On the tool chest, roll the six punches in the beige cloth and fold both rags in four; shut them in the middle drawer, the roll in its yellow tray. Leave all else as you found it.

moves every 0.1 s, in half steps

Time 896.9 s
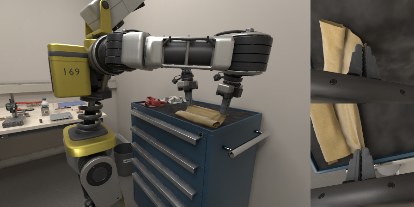C511 R574543407490598514582500557002e548490334 L546542447510598486582500557003e478472487

R480482483504502496500 L479480485503498497500
R477484483504502496500 L478482482504498496500
R478484482503502494500 L476484482506498494500
R480488483503500494500 L477488483506498494500
R479492485504500496500 L477492483503500494500
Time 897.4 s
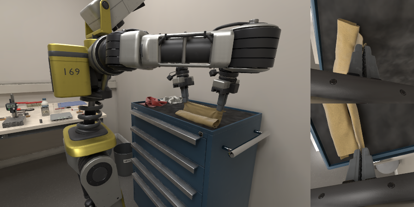C511 R568538402495598517583494556002e545489325 L540538442515598490581494558003e475464488

R479496485504502496500 L477494483503500494500
R478498482503502494500 L477496483504498496500
R478500482504500493500 L477500483506498494500
R480502483504500493500 L477502483504498493500
R480502483504502493500 L477504483504498493500
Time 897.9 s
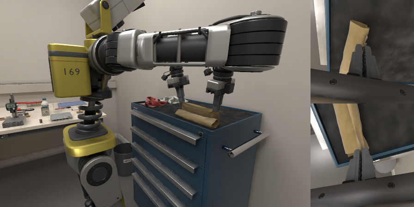C511 R562538398501598521582487555002e540489317 L534537437521598494580487559003e473459488

R480504486507502493500 L479504485506498494500e497474486
R483510486507502493500 L481510485507500493500
R486516486506502491500 L483516486507500490500
R486518489506502491500 L484520488506498491500
R486518489507502490500 L486520489507496490500
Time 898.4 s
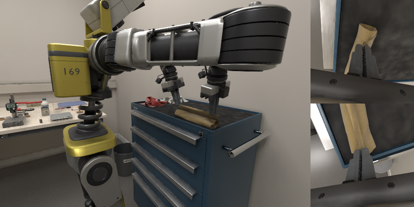C511 R557541394509596527582478552002e535489310 L529540433529596499578477559003e473454484

R487524490510502487500 L486528489510496487500
R490530490511504483500 L487534490512498484500
R493530493510504487500 L490532493510498487500
R494524497506502491500 L494526497506498491500
R499514499503500494500 L497514500
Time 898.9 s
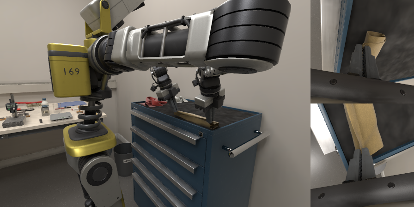C511 R555548392521592534580464548002e529489304 L526548431539592508573464558003e476453476

R499504499501500499500 L500504500501500499500
hold
hold
hold
hold
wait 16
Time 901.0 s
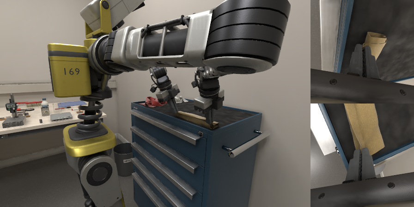C511 R555548392521591535580463548002e529489303 L526548431540591508573463558003e476453476

R499500499500500500510 L497500500500500500510
R497500497 L496500499500500500509
R496500496 L496500496
L496500496
R494502497 L494500494
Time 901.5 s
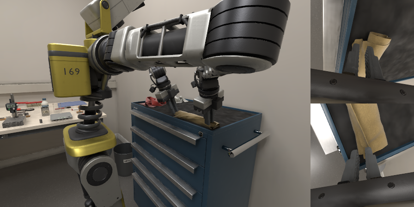C511 R554548392521591535580463548012e528489303 L525549431540591508572463558012e476453476

R491502494 L491500494
R490500493 L491502494
R490500493 L493502493
R491502494 L491502492
R491498494 L490498493
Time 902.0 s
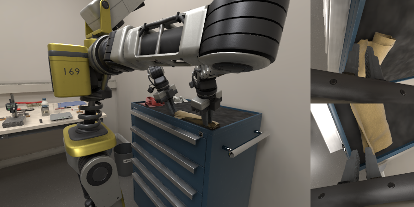C511 R552549390521591535580463548012e526488301 L523549429540591508573463558012e477453475

R491482494 L491482494
R493466496 L493466496e486474497
R496460496 L494458497
R496462496 L496462496
R496478499 L499478499
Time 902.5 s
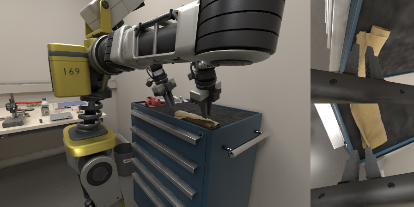C511 R550540389521591535580463547012e524487299 L521540428540591508572463558012e473447475

R500492500 L500492500
hold
R500500500
R499500501500500500513 L496500504500500500514
R496492513497500503500 L481494531497500503500
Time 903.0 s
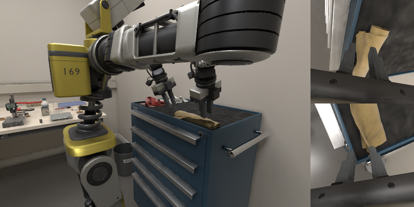C511 R550540389521591535580464548025e524487299 L520540429540591508573463558026e473447476

R493486524494498506500 L463488561496500507500
R491482530494498509500 L453486577494502509500
R491482530494498509500 L452486579494502509500e431488575
R491482527494498509500 L452484576494502509500e423490571
R489482528494498509500 L453484574494502509500e419498569
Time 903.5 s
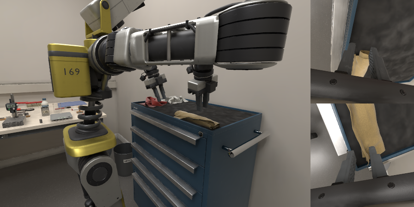C511 R547535397513594530582472551025e533488308 L508535449533594502576472559026e456444495

R491482530493498507500 L453484577494502509500e415504565
R491482530493498507500 L453486577494500509500
R491482527494498509500 L453484577494500509500
R491482527494498509500e525490538 L452484576496502510500e405536555
R491482530494498509500 L452484576496502510500e405548553
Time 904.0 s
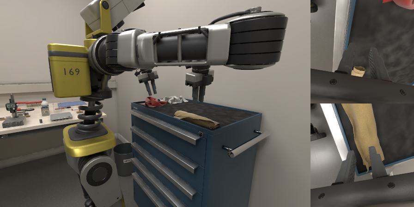C511 R545530404506597525582482554025e541487318 L495531470526597497579481559026e431449511

R491482530494498509500 L455486576494502509500e406556546
R491482527494498509500 L455486576494502509500e410558533
R491482527496498507500 L453486577496502510500e414548520
R491482527494498509500 L453484577496502510500
R489482528493500507500 L453482577494502509500e429546507
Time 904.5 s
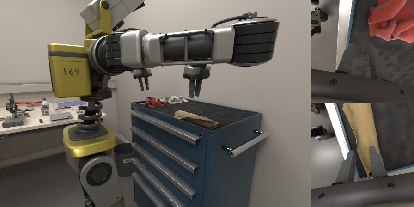C511 R542525412497598519583491556025e547485329 L482527491518598491581491558026e407463519

R491482530493500507500 L453484577494502509500e436544503
R492482528494498509500 L453486577496500510500e449534498
R491482527494498509500 L453484577496500510500
R491484524496498507500 L456484571497502509500
R495490517 L474490544499502504500
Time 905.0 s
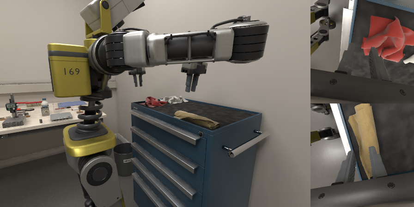C511 R540520419490598515582500557025e550483341 L470523510511598486582499557026e392473519

R500496506499500501500 L493496516
hold
hold
hold
hold
R479510533 L497508509
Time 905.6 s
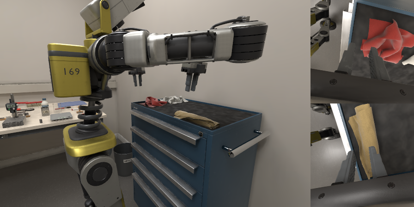C511 R540520420490599514582500557025e550483342 L470523511510598486582500557026e392473519

R456520566500498500500 L495514517500498500500
R446526582 L492518523
R448526580 L492518523500498500500
R450524577 L495516520
R450524577501498499500 L495516520
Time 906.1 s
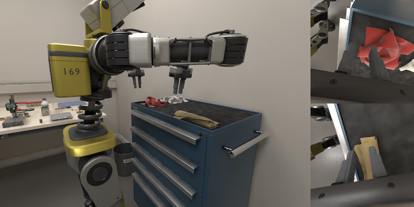C511 R527526439490599513582501558025e552484364 L468527516510598486581500558026e390475519

R449524579 L493518521500498500500
R449524579501498501500 L493518521
R449524579501498501500 L493518519500498500500
R448524577 L493518519
R449524579 L493516521
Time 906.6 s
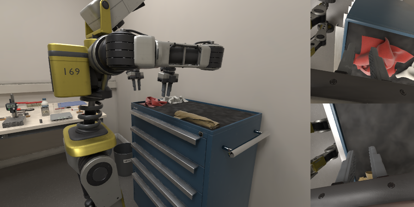C511 R513533461489599513581501559025e546487387 L466532522510598486581500559026e389477518

R449524579501498499500 L493516521500498500500
R449524579 L495518520
R449524579 L495518520
R450524577501498501500 L493516521500498500500
R453522572 L493516519
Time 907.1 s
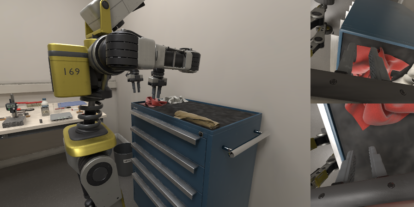C511 R499540482489599513580501560025e532489408 L464536527511598486580500560026e389479518

R471514544 L495510511
R490504516
hold
hold
R500500500500484497500
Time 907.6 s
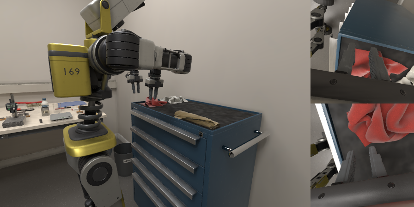C511 R495541488489598514580500561025e527490413 L464538529511598486580500561026e388479518

R499502501500468497500
R497504500500464497500
R497504500501464496500
R499504501501462496500
R499502501501462496500
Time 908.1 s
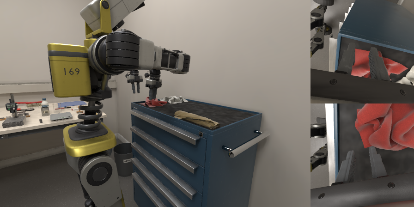C511 R495542488489599511556497583025e525490415 L464538529511598486580500561026e388479518

R499504501500464497500
R496504501499464496500
R496504501500464494500
R499502501501464496500
R500502500500462497500
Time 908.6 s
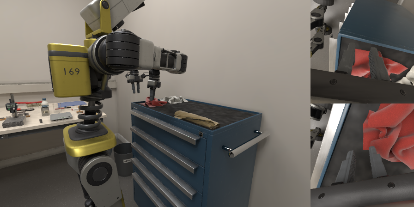C511 R494543489490599507524496597025e523490416 L464538529511598486580500561026e388479518

R499502501500462497500
R497504503501464496500
R499504501501464496500
R500504500500464494500
R497502500499464496500
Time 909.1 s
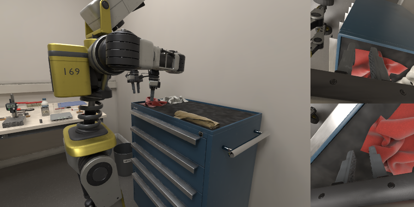C511 R494544489491600504489495599025e521490418 L464538529511598486580500561026e388479518

R497502500500462497500
R499504501501462496500
R499504501501464496500
R499502501500464497500
R499502501500464497500
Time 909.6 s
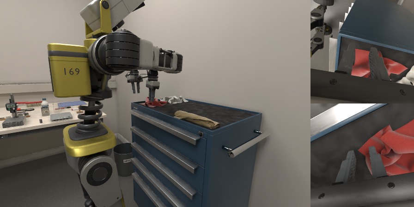C511 R493545489494600501455496589025e518489420 L464538529511598486580500561026e388479518

R499504501501464496500
R499504501500464494500
R499504501500462494500
R499502501500462497500
R499502501500464497500
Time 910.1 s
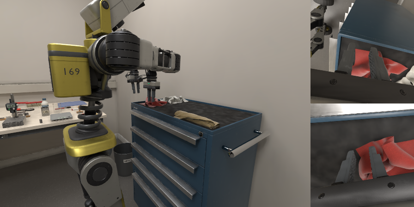C511 R493546490497600500427498568025e516489421 L464538529511598486580500561026e388479518

R500504503501464496500
R500506503501466496500
R500514503500480497500
R501526504
R501532504
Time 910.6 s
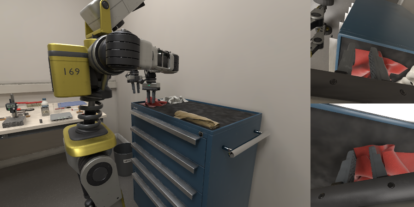C511 R493549490500600500414500550025e515490422 L464538529511598486580500561026e388479518

R501530504
R501522501500500500500
R500514500
R500510500
R500508500
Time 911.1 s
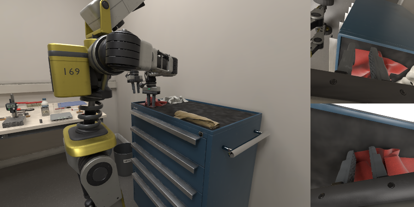C511 R493555491500600500413500550025e514493422 L464538529511598486580500561026e388479518

hold
R500502500
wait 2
R500502500500500500497
R499502501
hold
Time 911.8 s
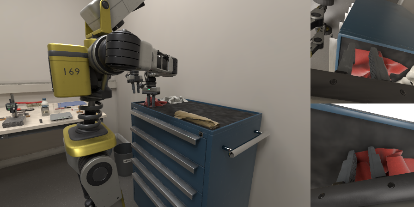C511 R493555491500600500413500550022e514493422 L464538529511598486580500561026e388479518

R500502500500500500497
R500502500
R500502500499500501497
hold
R500502500500500500497
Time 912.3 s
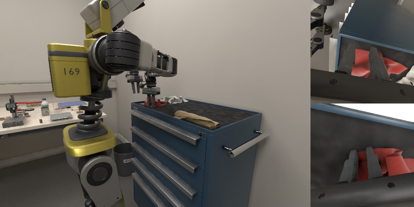C511 R493555491500600500413500550014e514493422 L464538529511598486580500561026e388479518

hold
R500502500500500500497
hold
R500502500500500500497
hold
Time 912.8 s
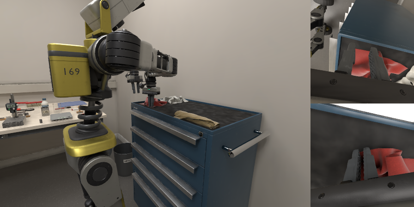C511 R493555491500600500413500550007e514493422 L464538529511598486580500561026e388479518

R500502500500500500497
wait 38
R499502501
hold
R497502500
R497502500
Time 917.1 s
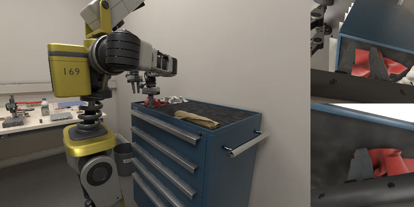C511 R492555491500600500413500550000e513493422 L464537529511598486580500561026e388479518

R497502503
hold
R497502500e496514504
R497502500e497520500
Re499514499
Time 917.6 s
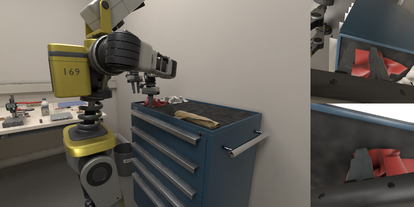C511 R492555492500600500413500550000e513495422 L464537529511598486580500561026e388479518

hold
R500502500500502500500e500490503
hold
hold
hold
R504504499
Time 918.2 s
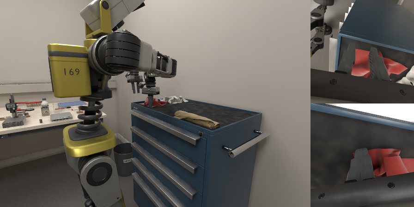C511 R492555492500600500414500551000e513494423 L464538529511598486580500561026e388479518

R507504496
R508504489
R508504483
R507504479
R505504480
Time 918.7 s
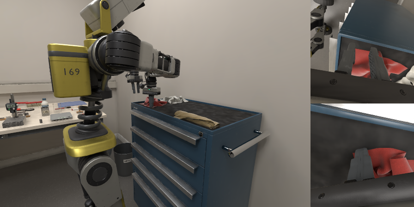C511 R493555488500600501414500551000e517494420 L464537529511598486580500561026e388479518

R505504480
R507504479
R507504479
R507504479
R504504479
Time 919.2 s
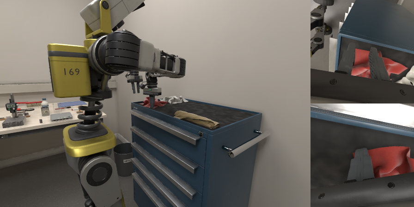C511 R495555483500600501414500551000e522494416 L464538529511598486580500561026e388479518

R505504480
R505504480
R507504479
R505504477
R505504480
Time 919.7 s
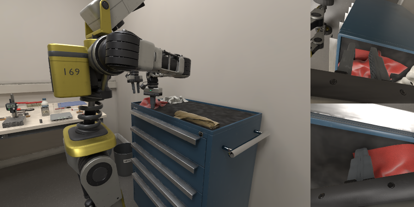C511 R496555478500600501414500551000e527494413 L464538529511598486580500561026e388479518

R504504487
hold
hold
hold
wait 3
R507504493497504500500
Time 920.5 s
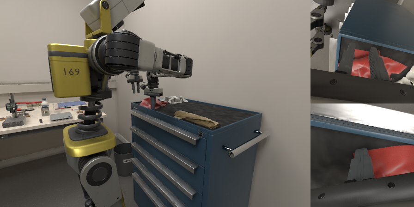C511 R496555477500600501414500551000e528494412 L464538529511598486580500561026e388479518

R515504487497508500500
R519504483500510500500
R519504483500510500500
R518504484500512500500
R518504484499512499500
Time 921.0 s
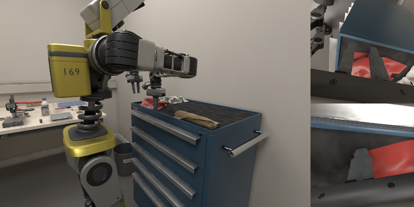C511 R501555473500600501419499559000e532494408 L464537529511598486580500561026e388479518

R519504483499510499500
R519504483499510501500
R519504483499510501500
R518504484500512500500
R518504484499510499500
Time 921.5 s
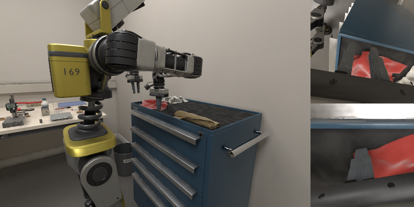C511 R505555469500600501425499566000e536494403 L464538529511598486580500561026e388479518

R521504484499510499500
R519504483499510501500
R519504483499512501500
R518504484500512500500
R517504486499510499500
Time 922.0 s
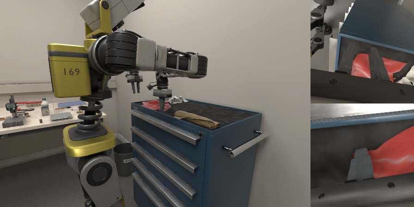C511 R510555465500600501432499573000e539494399 L464537529511598486580500561026e388479518

R510504490
R506504494
hold
hold
hold
L515506470500500500474
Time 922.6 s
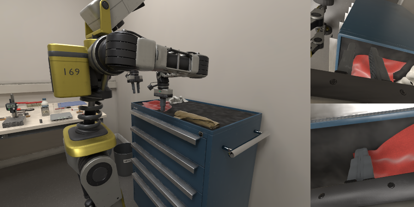C511 R511555464500600500433500574000e540494398 L464538529511598486580500561026e388479518

L527512440
L531514427
L531514427
L530514429
L530516429
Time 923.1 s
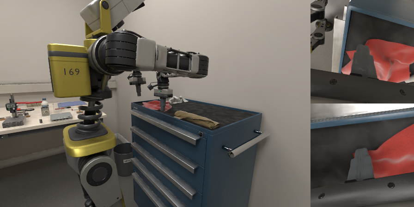C511 R511555464500600500433500574000e540494398 L472541511511598486580500561000e394477520

L530516429
L529514433e543480508
L518508459
L505502486
hold
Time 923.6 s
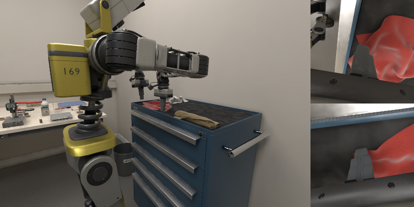C511 R511555464500600500433500574000e540494398 L477544497510598486580500561000e403474522

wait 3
L501500501
hold
L501500501
hold
hold
L497512497503500503500
